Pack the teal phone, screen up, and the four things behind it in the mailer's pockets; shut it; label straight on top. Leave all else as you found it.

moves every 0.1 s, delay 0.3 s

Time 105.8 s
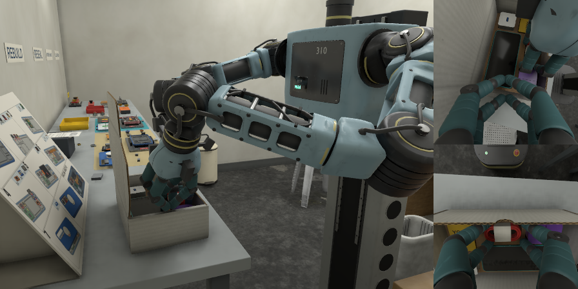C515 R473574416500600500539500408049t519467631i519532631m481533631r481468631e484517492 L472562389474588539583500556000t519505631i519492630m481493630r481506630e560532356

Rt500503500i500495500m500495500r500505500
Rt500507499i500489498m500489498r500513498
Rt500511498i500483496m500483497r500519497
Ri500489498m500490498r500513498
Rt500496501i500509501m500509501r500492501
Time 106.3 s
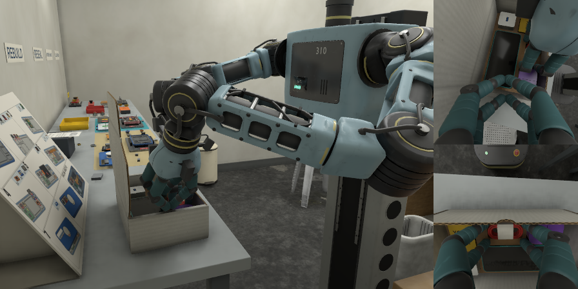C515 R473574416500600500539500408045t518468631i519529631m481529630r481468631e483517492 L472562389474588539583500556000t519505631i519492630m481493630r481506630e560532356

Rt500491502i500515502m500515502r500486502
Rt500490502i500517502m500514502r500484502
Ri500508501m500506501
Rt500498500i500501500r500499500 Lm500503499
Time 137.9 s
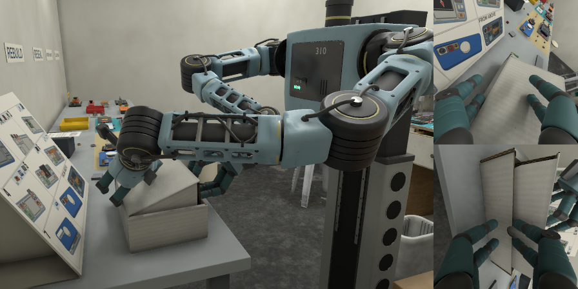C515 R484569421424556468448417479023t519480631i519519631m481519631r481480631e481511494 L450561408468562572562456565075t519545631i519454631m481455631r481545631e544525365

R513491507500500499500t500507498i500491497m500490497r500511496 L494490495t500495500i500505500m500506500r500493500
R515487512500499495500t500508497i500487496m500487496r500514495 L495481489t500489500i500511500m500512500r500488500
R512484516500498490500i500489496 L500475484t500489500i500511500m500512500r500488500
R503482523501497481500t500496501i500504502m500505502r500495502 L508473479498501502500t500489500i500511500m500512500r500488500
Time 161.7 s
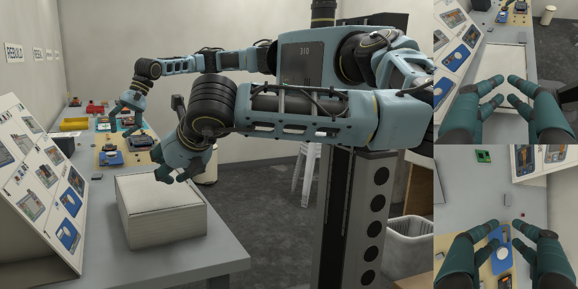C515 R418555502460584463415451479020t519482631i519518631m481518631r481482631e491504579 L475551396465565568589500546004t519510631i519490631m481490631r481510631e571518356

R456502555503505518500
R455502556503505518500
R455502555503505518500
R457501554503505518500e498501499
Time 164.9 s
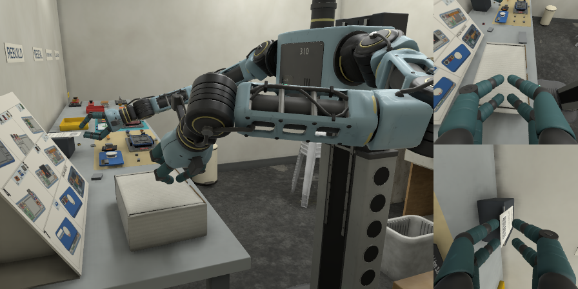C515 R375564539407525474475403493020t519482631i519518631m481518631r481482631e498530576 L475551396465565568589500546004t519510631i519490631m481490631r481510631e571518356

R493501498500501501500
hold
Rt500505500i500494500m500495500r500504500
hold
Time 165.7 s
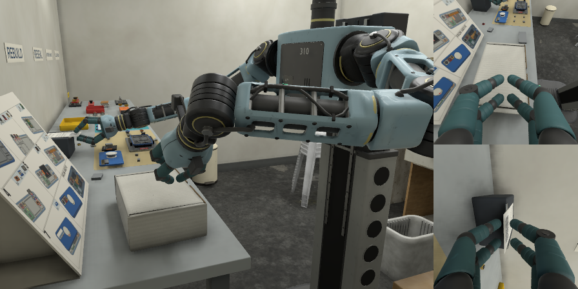C515 R371566540405521476480402495010t519487631i519513631m481514631r481485631e496536569 L475551396465565568589500546004t519510631i519490631m481490631r481510631e571518356

Rt500505500i500494500m500495500r500505500
Rm500495500r500505500
Rt500501499i500499499m500495500r500505500
Rt500504498i500495498m500497499r500502499
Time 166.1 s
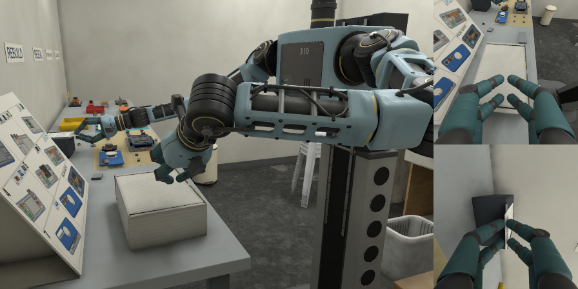C515 R371566540405521476480402495000t519493632i519507632m481509631r481491631e496536569 L475551396465565568589500546004t519510631i519490631m481490631r481510631e571518356

R501499500t500507497i500489495m500493496r500506497
Rt500508496i500487494m500490494r500509495
R501498500t500508497m500491495
R502492500r500508496
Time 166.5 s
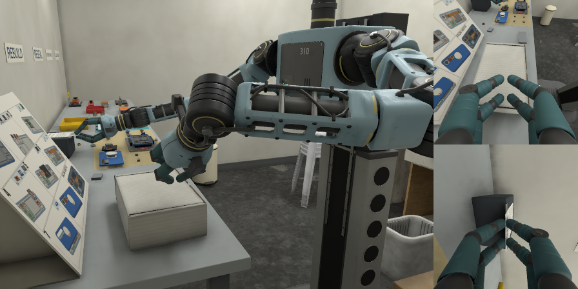C515 R371566540405521476480402495000t519494631i519507632m481507631r481493631e496536569 L475551396465565568589500546004t519510631i519490631m481490631r481510631e571518356

R502484500
R503473500501500498500
R506463500501500496500
R509456501502500493500
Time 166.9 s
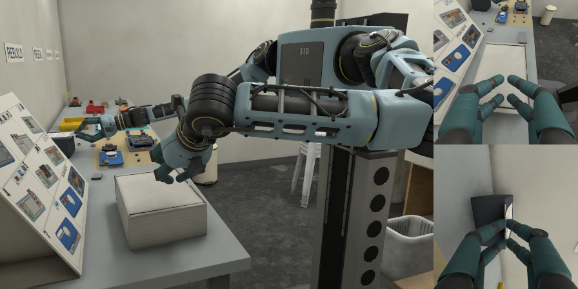C515 R370565539405521476480402495000t519495631i519506632m481507631r481494630e496535570 L475551396465565568589500546004t519510631i519490631m481490631r481510631e571518356

R511455504502500490500
R511461506502501490500
R510469507502501491500
R508480505e499470507
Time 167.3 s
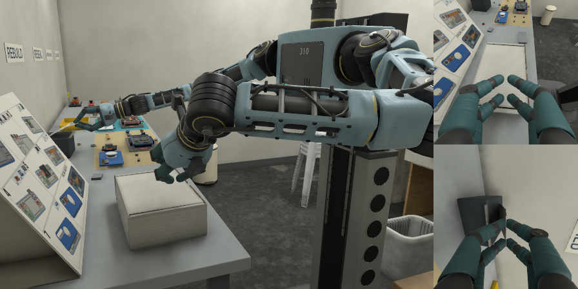C515 R372552539407526476475403493000t519495631i519507632m481506631r481494630e494520578 L475551396465565568589500546004t519510631i519490631m481490631r481510631e571518356

R505489502501500496500e500483503
Re498491500
hold
hold
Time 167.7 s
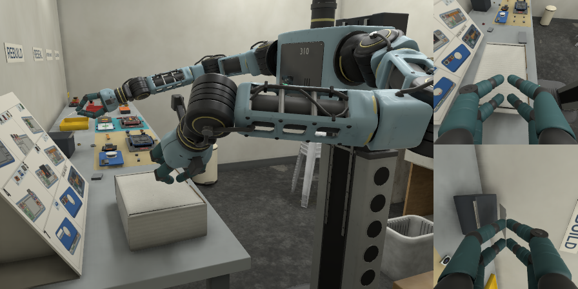C515 R374544541409533477468406492000t519495631i519507632m481506630r481494630e494509581 L475551396465565568589500546004t519510631i519490631m481490631r481510631e571518356

hold
hold
hold
R507497493 L506499491500499500500
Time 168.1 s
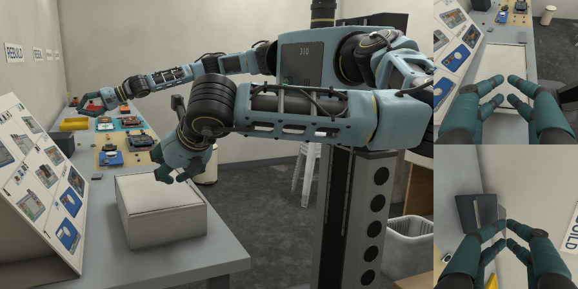C515 R374544540409535477467406492000t519495631i519507632m481506630r481494630e494508581 L475551396465565568589500546004t519510631i519490631m481490631r481510631e571518356

R514495484500499500500 L511500481
R524488470 L520500467500497500500
R533481459500498500500 L526500457500497500500
R539472450 L526499457500496500500
R541465447500498501500 L521499464
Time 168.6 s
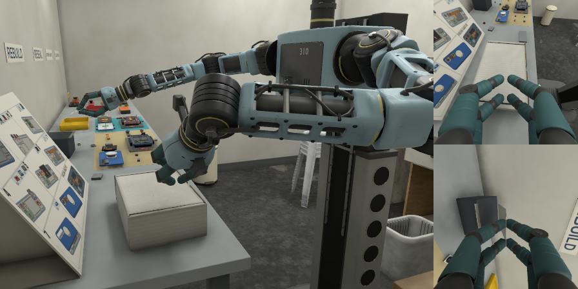C515 R377543537409535477466406491000t519495631i519507632m481506630r481494630e495508583 L477551391464565567588500547004t519510631i519490631m481490631r481510631e574517356

R542461446 L514500478
R541460445 L507500488500499500500
R542462445500498500500
R544465443e488495490
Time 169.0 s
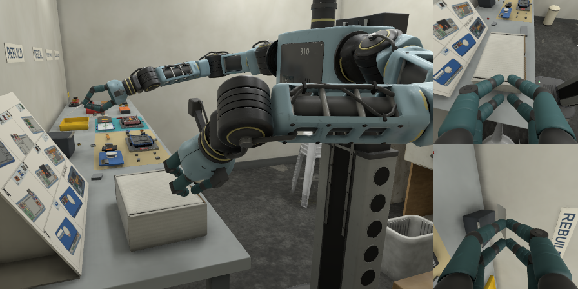C515 R389534521409534475467406491000t519495631i519507632m481506630r481494630e497507584 L484551380462564566587500550004t519510631i519490631m481490631r481510631e581515354

R546469441e484495486
R547475440500498500500
R548483439
R548491439
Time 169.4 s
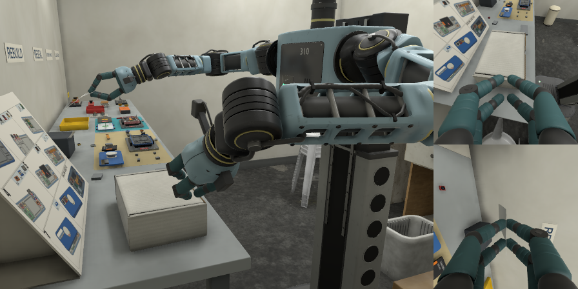C515 R404522501410534474467406490000t519495631i519507632m481506630r481494630e494505582 L485551378462564566587500550004t519510631i519490631m481490631r481510631e582514354

R549499438500498500500e472506464
R549505439
R549511439 L501499501
R549517441500498500500
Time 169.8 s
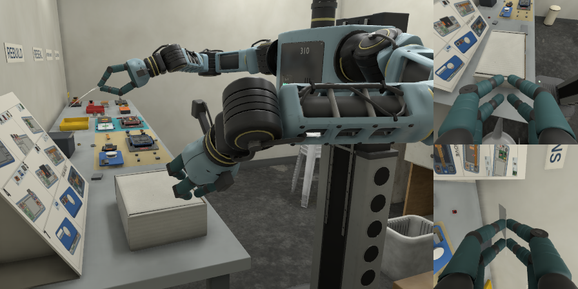C515 R417519485410534473467406490000t519495631i519507632m481506630r481494630e487506573 L485551378462564566587500550004t519510631i519490631m481490631r481510631e582514354

R548522442e478517445
R548526443499498500500e482517443
R547528444499497500500i500487494r500506498
R547530444
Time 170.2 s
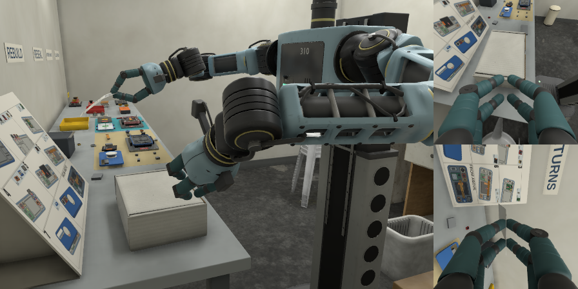C515 R432524466411534472467406489000t519495631i519507632m481506630r481494630e479510558 L485551378462564566587500550004t519510631i519490631m481490631r481510631e582514354

R547531445500497500500
R547531445500497500500e502521436
R547529445500497500500e507519436
R548527444500497500500e511517436
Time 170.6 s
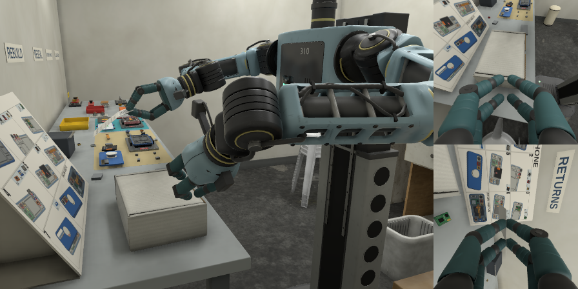C515 R446533448411534469468406489000t519495631i519506632m481506630r481494630e475517539 L485551378462564566587500550004t519510631i519490631m481490631r481510631e582514354

R547523445500496500500e516515437
R545518447e519513442
R538511456e519509452
R529507467500498500500e516506464
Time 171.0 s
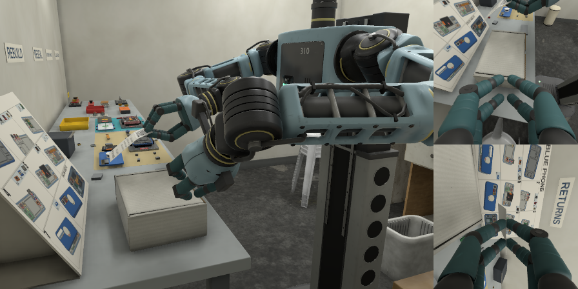C515 R461542431412534467468406488000t519495631i519506632m481506630r481494630e478523519 L485551378462564566587500550004t519510631i519490631m481490631r481510631e582514354

R518502481
hold
hold
hold
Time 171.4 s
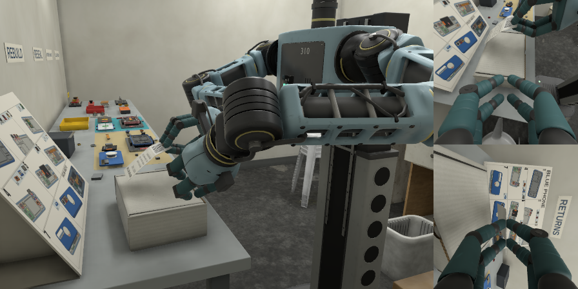C515 R471545418413534465469406487000t519495631i519506632m481506630r481494630e484525505 L485551378462564566587500550004t519510631i519490631m481490631r481510631e582514354

hold
hold
hold
hold
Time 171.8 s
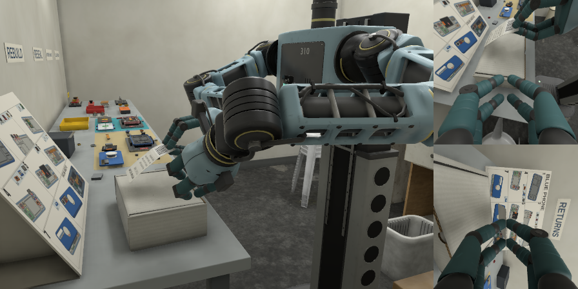C515 R472545417413534465468406487000t519495631i519506632m481506630r481494630e484525505 L485551378462564566587500550004t519510631i519490631m481490631r481510631e582514354

hold
R500500503 L500499502
hold
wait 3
R501503502m500493497r500506497 L490499509497502499500t500495500i500505500m500504500r500495500
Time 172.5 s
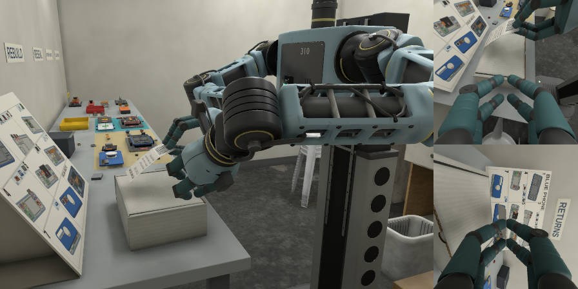C515 R471545418413534465468406487000t519495631i519506632m481506630r481494630e484525505 L485551378462564566587500550004t519510631i519490631m481490631r481510631e581514354

R501508502 L478499519492504497500
R501515503499499500500 L460499533486507493500t500495500i500505500m500504500r500495500
R501520504 L446499544480509490500t500499499i500502499m500501499r500498499e423505518
R502522505 L442498551476509489500t500496498i500507497m500506498r500494497e413498526
R503521505 L445498552473508488500e414488533
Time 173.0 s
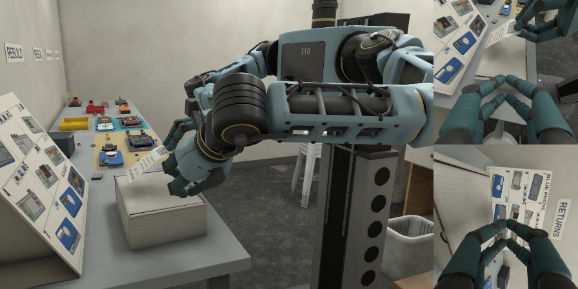C515 R472547418413534465469406487000t519495631i519506632m481506631r481494630e484526505 L479551382466569564588500547000t519506631i519493632m481492631r481507631e574516355

R505518504 L456499548472505489500
R506514503 L468501542471502489500
R506511503 L477505537470500489500
R506510503 L482508533470500489500
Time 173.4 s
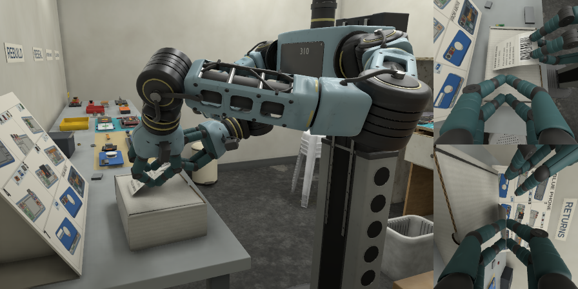C515 R472554419413534464469406487000t519495631i519506632m481506631r481494630e485529507 L462552397482587547592499538000t519506631i519493631m481493631r481506631e548515364

R505509503 L486511528473500491500
R505509503 L490514523477500492500
R505508503 L493520517483500494500t500497499r500495498
R505507502 L496525512488500496500i500505498m500504498
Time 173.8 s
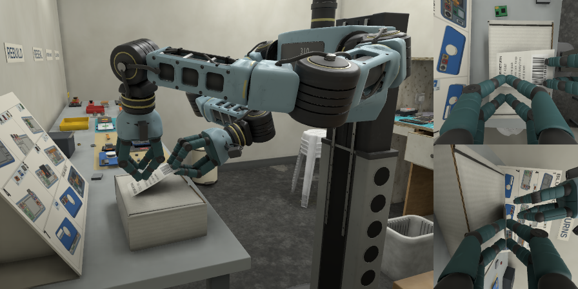C515 R474557420413534464469406487000t519495631i519506632m481506631r481494630e486531507 L456555407494598518593499538000t519506631i519493631m481493631r481506631e532510375

L498527508492500498500
R502502501 L499525506495500499500
L500518504
hold
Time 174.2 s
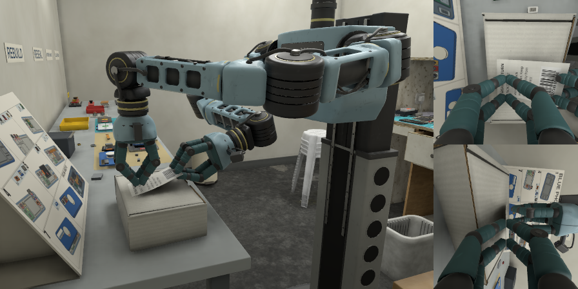C515 R475560420413534464469406487000t519495631i519506632m481506631r481494630e487532507 L454562411499600503593499538000t519506631i519494631m481493631r481506631e526510383

L501506502t500493497i500511495m500510495r500489495
L501503502t500484491i500525485m500524485r500476485
L502496503t500475484i500536473m500535474r500465473
R500500501 L505489503t500475484i500537472m500536473r500464472
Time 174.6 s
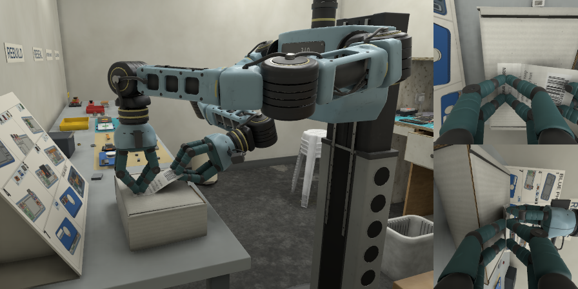C515 R475560420413534464469406487000t519495631i519506632m481506631r481494630e487532507 L454564411499600500592501538000t519506631i519494631m481493631r481505631e525511384

R501501501 L514488506i500536472e506494490
R501501501 L522491509r500465473
R502501501 L521500509
R501501501t500505497i500490495m500495498r500504498 L515508506
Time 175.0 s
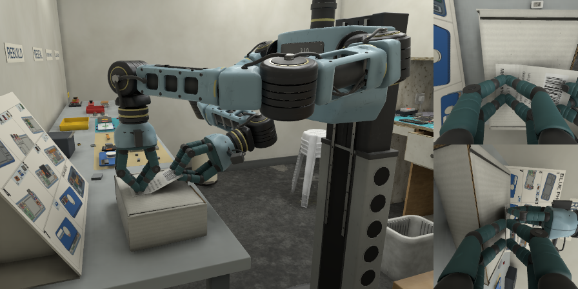C515 R475560420413534464468406487000t519495631i519506632m481506631r481494630e487532507 L454563412500600500593500538000t519504630i519495630m481495630r481504630e526510383

Rt500502499i500496498m500498499r500501499 L508513504
R500500501t500499500i500501500m500501500r500499500 L504515503
R500498501t500497500i500503500m500503500r500497500 L502511502t500481489i500529480m500528481r500472480
Rt500496500i500505500m500506500r500496500 Lt500477484i500535472m500534473r500466473
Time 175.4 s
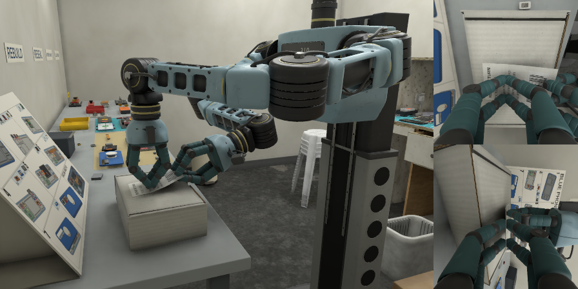C515 R475561420413534464469406487000t519493631i519507632m481507631r481492631e487533507 L460564414500600500593500538000t519504630i519495630m481495630r481504630e529511380

R502496501t500492498i500509499m500508500r500492499 Lm500535473
R502496501t500493498i500507499m500506500r500493499 Lt500476484i500536472
R503497502r500494499e498496499
R505498503i500501500r500496499 L502508501500500499500t500476485
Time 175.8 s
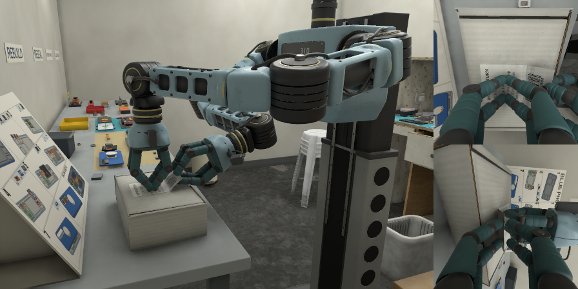C515 R475561420413534464469406487008t519487632i519511632m481511631r481486631e487532507 L460565414499600500592501538000t519504630i519495630m481495630r481504630e529512380

R509499504t500503499i500495499m500497499r500504499
R513500506t500508498i500490497m500491497r500511497
R517500507t500509498i500490497m500490497r500512497
R520499508 Li500535473
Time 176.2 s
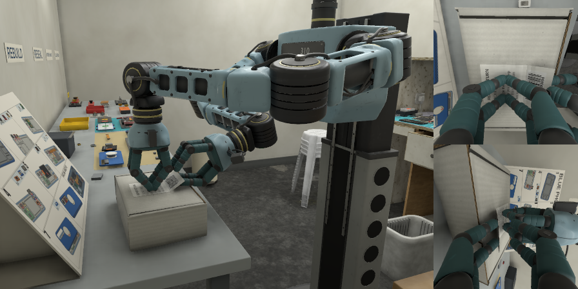C515 R475560420413534464469406487018t519481631i519514631m481514631r481480631e487532506 L460565414500600500592500538000t519504630i519495630m481495630r481504630e529511380

R526498510t500508497i500496498r500511496 L499508499
R531498512t500506498i500499500m500499500r500508497
R533498512t500505498i500501501m500502501r500507497 Lt500476485i500534474m500533475r500466474
R533497512i500503502m500503502r500506498e505504495 Lt500480488i500530480m500526482r500468479
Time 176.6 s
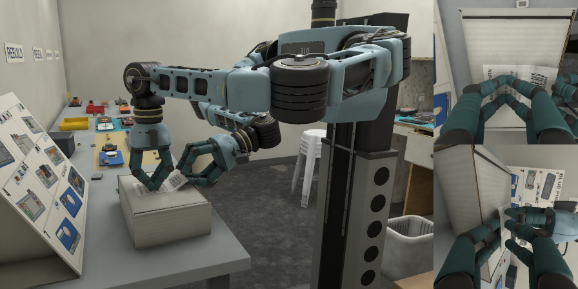C515 R479561422413534464469406487005t519484631i519505628m481505628r481484632e487533506 L461565415500600500593499538000t519505630i519496630m481495630r481505630e529512380

R520499508t500498501i500510503m500510503r500496501 Lt500484491i500525485m500521487r500473484
Rr500495502 Lt500487494i500519490m500516491r500478489
Lt500491497i500514494m500510495r500484494
Lt500495499i500508498m500505498r500490497
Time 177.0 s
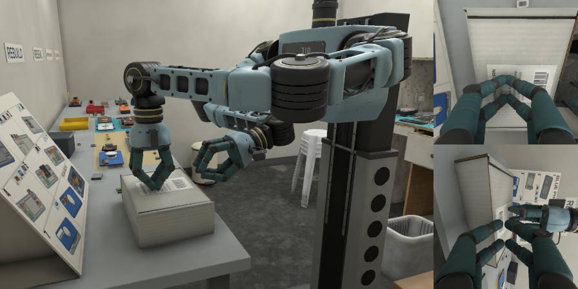C515 R488560426413534464469406487003t519488630i519508629m481508629r481489630e489534505 L461565415500600500592500538000t519505630i519495630m481497629r481507630e528512380

Lt500495498i500508497
hold
hold
hold
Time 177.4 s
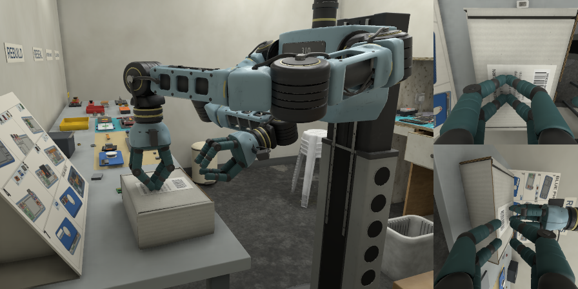C515 R489560426413534464469406487013t519486631i519515631m481515631r481485631e489534505 L461564414500600500592500538000t519506631i519495631m481495630r481507631e528512380

R499501499
R499501498
R498502498
hold
hold
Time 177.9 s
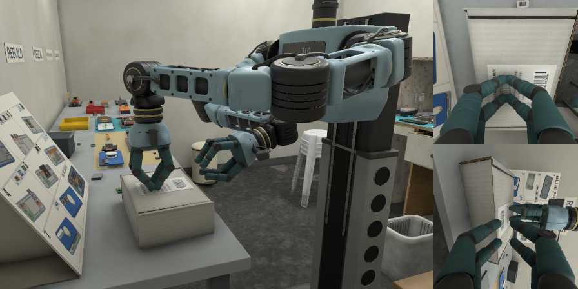C515 R489560426413534464469406487013t519486631i519515631m481515631r481485631e489535505 L460564414500600500592500538000t519506631i519495631m481495630r481507631e528512380

hold
hold
R502511501 L499501499
R504523503 L499495499
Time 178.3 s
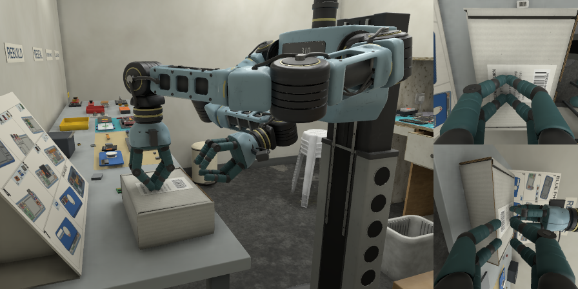C515 R489561426413534464469406487013t519486631i519515631m481515631r481485631e489535505 L460564414500600500592500538000t519506631i519495631m481495630r481507631e528512380

R506534504500499500500 L498491499
R507537504 L497489500
R505530503e506509502 L497490502500500501500t500493497i500510495m500508496r500489495
R500520501 L496495503500499501500t500492497i500511495m500509495r500488494
R495511499 L496503502i500512494m500511495r500487494
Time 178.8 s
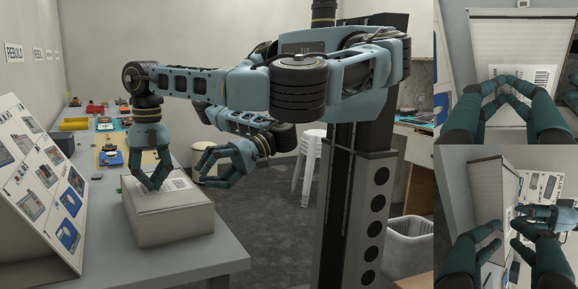C515 R489568426413534464469406487013t519486631i519515631m481515631r481485631e491538506 L460564414501600500592499538000t519506631i519494631m481495631r481507631e528511380

R493506498 L497509501t500491496i500514493m500512494r500486493
R494503498 L499510501t500490495i500515492m500513493r500485492
L503508502t500496498i500506497m500504498r500493497
L508504504t500497499i500504498m500503499r500495498
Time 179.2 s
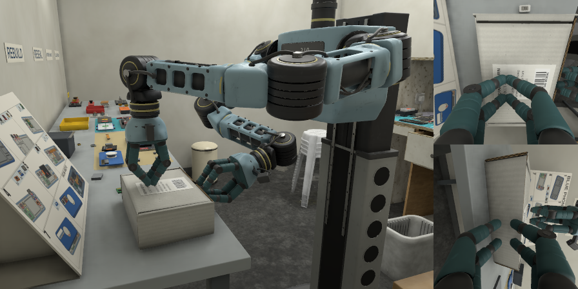C515 R489574426413534463469406487013t519486631i519515631m481515631r481485631e492539506 L458562414500600500592500539000t519506631i519494631m481495630r481506631e527511381

L514502506t500498499m500503499r500496498
L521502509m500503498
L528502511
L533502514
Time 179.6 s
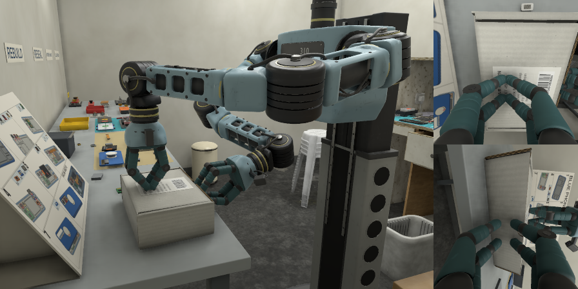C515 R488575425413534463469406487013t519486631i519515631m481515631r481485631e492539506 L460564415499600500592500539000t519506631i519493631m481493631r481506631e528512380

L537502515i500504498e512501486
L536502515t500498499e512501487
L532502514t500489494i500518490m500517491r500483490
L524501510t500483490i500526484m500525485r500475484
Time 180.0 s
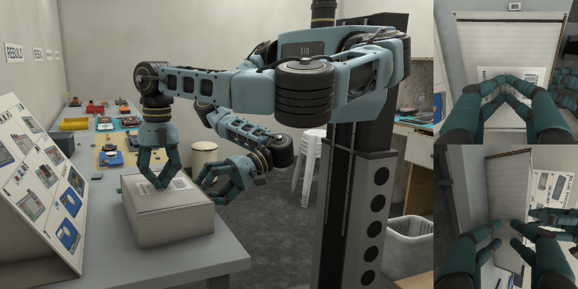C515 R488575425413534463469406487013t519486631i519515631m481515631r481485631e492539506 L467564418499600500592501539000t519506631i519494631m481493630r481505631e532513376

L515500507m500525484
L508494504t500483490i500527483m500526484r500475483
L504489502t500482490i500528482m500527483r500474482
L502488501t500481489i500529481m500528482r500472481
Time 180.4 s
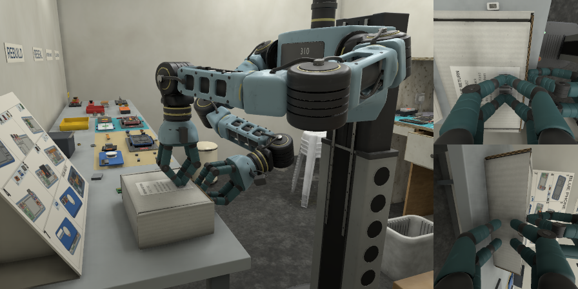C515 R488575425413534463469406487013t519486631i519515631m481515631r481485631e492539506 L476565422499600500592501539000t519505630i519494630m481494630r481504630e535513373

Li500530480m500529481r500471480
Lt500480488i500531479m500530480r500470479
Lt500483490i500528482m500526483r500473482
Lt500489494i500519489m500518490r500482489
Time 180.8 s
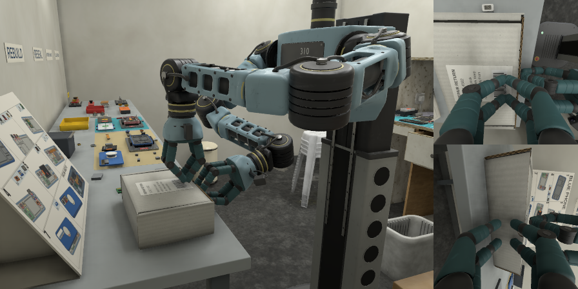C515 R488575425413534463469406487013t519486631i519515631m481515631r481485631e492539506 L477562422500600500592500539000t519504630i519495630m481495630r481504630e535512373

Lt500496498i500509495m500508496r500491495
Lt500501500i500502499m500501499r500499499
Lm500500499r500499499
R501499502 Li500502499
R502499502
Lm500502499
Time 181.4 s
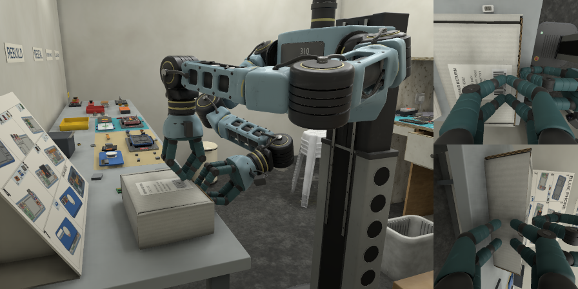C515 R488575425413534463469406487013t519486631i519515631m481515631r481485631e492539506 L477562422500600500592500539000t519507630i519494630m481493630r481506630e535512373

hold
hold
hold
R507498506 L501492500m500503499
R513496511t500494500i500506500m500506500r500494500 L502485498502500501500
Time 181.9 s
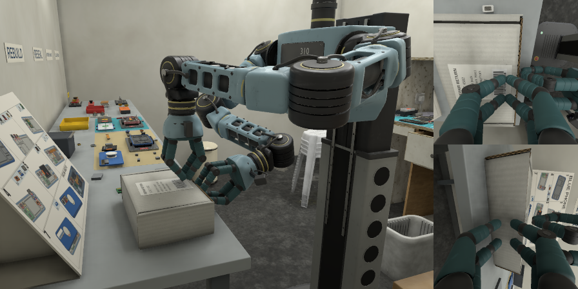C515 R488575426413534463469406487013t519486631i519515631m481515631r481485631e492539506 L477562422500600500592500539000t519507630i519494630m481492630r481506630e535512373

R516494520t500491500i500508500m500508500r500492500 L505480491506499503500t500502500i500498500m500499500r500502500
R515492528 L508480481511498506500t500509501i500491501m500492501r500509501
R511491540e488497522 L513481467520497510500t500513501i500486501m500487501r500513501
R508489548r500498500e485494528 L517483453527495513500m500489501r500512501
R505490547 L521483443533494516500i500493500r500507500
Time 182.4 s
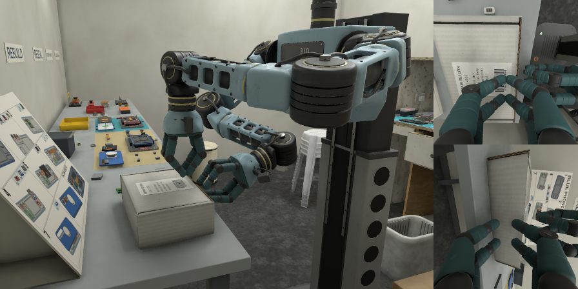C515 R491573429414534463469406487024t519479631i519520631m481520631r481480631e492540508 L478558421498600504592500539000t519508630i519493631m481492630r481507630e539511369

R503491539 L523482438536494518500t500501500m500498500
R502495526 L524482437537494519500
L522482439535494518500i500501500
L518485448529494516500t500499500r500499500
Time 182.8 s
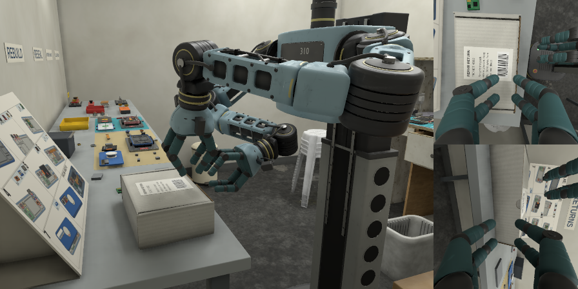C515 R494570442414534462468406487030t519477631i519523631m481523631r481477631e487539517 L482553408484594531590501544023t519520631i519480631m481481631r481519631e564512357

L513488460522495512500m500501500
L508492475514496508500
Lt500499500i500501500
hold
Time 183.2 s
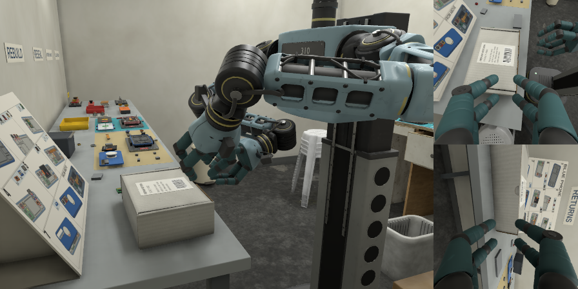C515 R494570447414534463469406487030t519477631i519523631m481523631r481477631e487538519 L489547390466572560587500549022t519519631i519481631m481481631r481519631e585509354

hold
hold
hold
hold
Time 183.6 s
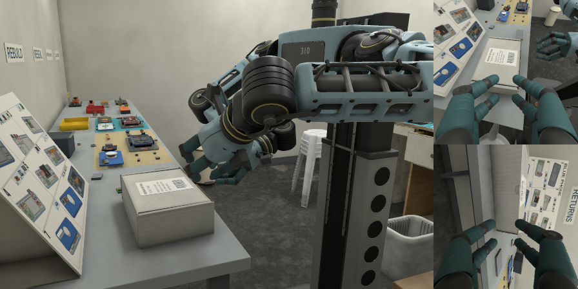C515 R494570447413534463469406487030t519477631i519523631m481523631r481477631e487538519 L490545386460564565586500552020t519518631i519482631m481482631r481518631e588508354

hold
hold
hold
hold
